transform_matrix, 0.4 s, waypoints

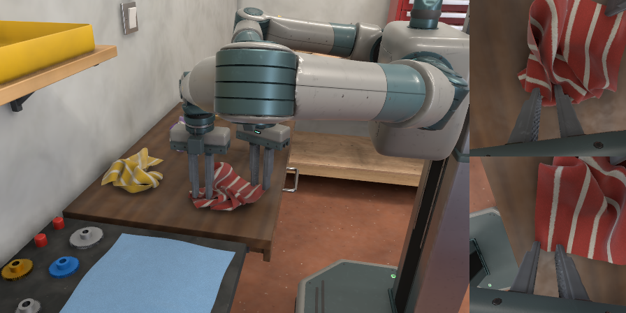R 406 154 824, 0 0 -100, 92 -39 0, 24. L 532 260 842, 0 0 -100, -100 0 0, 22. Base. Camera 298 1019 1333, 18 -88 -45, -98 -20 1
right matrix: 0.392 0.920 0.003 0.406 0.920 -0.392 0.002 0.154 0.003 0.001 -1.000 0.824; gripper: 0.024
left matrix: -0.003 -1.000 -0.004 0.532 -1.000 0.003 0.004 0.260 -0.004 0.004 -1.000 0.842; gripper: 0.022
base: 0.000 0.000 0.000

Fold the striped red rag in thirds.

right matrix: 0.392 0.920 0.000 0.408 0.920 -0.392 0.001 0.153 0.001 0.000 -1.000 0.822; gripper: 0.015
left matrix: -0.003 -1.000 -0.003 0.532 -1.000 0.003 0.002 0.260 -0.002 0.003 -1.000 0.841; gripper: 0.011
